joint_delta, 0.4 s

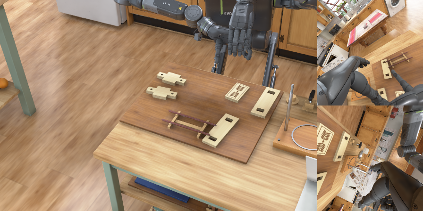R joints 120 38 -103 123 44 -18 -15, 484 58 231, 82 43 -38, -47 88 -2, 96, tips 15 -12 123, 21 106 124, 4 106 125, -13 107 122, -28 104 102. L joints 127 28 -80 100 82 -97 70, 509 70 318, 0 0 -100, -100 0 0, 96, tips 15 12 123, 21 -106 124, 4 -106 125, -13 -107 122, -28 -104 102. Torso joints 171. Base. Camera 1876 313 1251, -70 -28 -66, -32 95 -6

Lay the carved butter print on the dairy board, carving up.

R506426509439750367659500t500500500r500500500 L501500501500500500500500 B500500500
